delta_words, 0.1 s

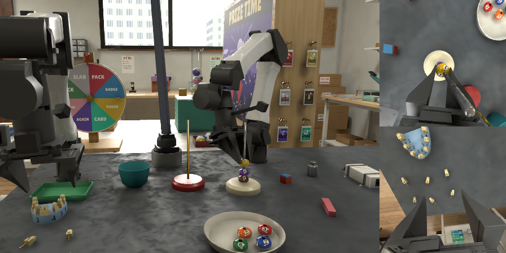R -245 206 514, 4 100 3, 98 -4 20, 75. L 141 238 764, 16 91 -39, -86 -6 -50, 27. Camera 321, 0 20 98, 100 0 0

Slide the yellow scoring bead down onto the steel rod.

R right 0 L down 9 tipaway 0 close 3
